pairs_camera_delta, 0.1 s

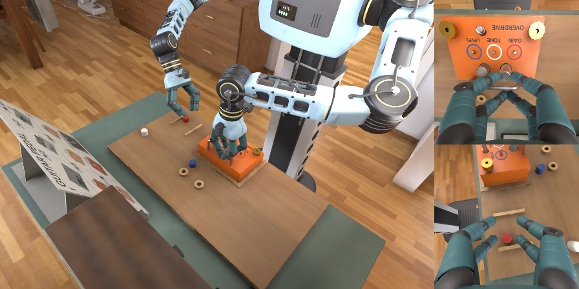R -102 -120 942, 31 91 27, -80 40 -45, 32, tips 18 -24 131, 19 24 131, -19 24 131, -19 -24 131. L 27 18 773, -5 70 72, 73 52 -45, 14, tips 19 13 130, 19 -17 130, -19 -3 131, -19 6 130. Base. Camera 665, 5 -71 -71

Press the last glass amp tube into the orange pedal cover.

R: rotation rx=-0.1 ry=-0.1 rz=-0.1 grip=-1 index index_x=+0 index_y=+0 index_z=+0 middle middle_x=+0 middle_y=+0 middle_z=+0 ring ring_x=+0 ring_y=+1 ring_z=+1 | L: position x=+0 y=+5 z=+5 rotation rx=+0.0 ry=-0.1 rz=+0.0 grip=-14 thumb thumb_x=+0 thumb_y=-18 thumb_z=-9 index index_x=+0 index_y=+31 index_z=-17 middle middle_x=+0 middle_y=+28 middle_z=-20 ring ring_x=+0 ring_y=-27 ring_z=-18 | base forward=+0 left=+0 turn_left=+0.0
